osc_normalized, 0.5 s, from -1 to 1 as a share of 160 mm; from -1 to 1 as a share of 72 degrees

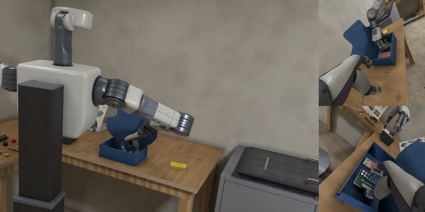R 490 -196 886, 0 1 -100, 19 98 0, 44, tips 15 14 124, 24 74 125, 6 74 126, -10 43 56, -22 42 51. L 497 67 978, 8 -19 -98, -38 90 -21, 70, tips 15 -5 125, 24 -89 125, 6 -89 125, -10 -40 66, -21 -39 60. Base. Camera -1173 -608 1630, 95 16 -26, 19 -98 10

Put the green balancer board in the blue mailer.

[-0.002, -0.001, -0.080, 0.000, 0.000, 0.000, -0.03, 0.000, -0.116, 0.014, 0.003, 0.065, 0.008, 0.003, 0.063, 0.011, 0.000, 0.000, 0.000, 0.000, 0.000, 0.000, 0.000, 0.000, 0.000, 0.000, 0.000, 0.000, -0.45, 0.000, 0.000, 0.000, 0.000, 0.000, 0.000, 0.000, 0.000, 0.000, 0.000, 0.000, 0.000, 0.000, 0.000, 0.000, 0.000, 0.000, 0.000]
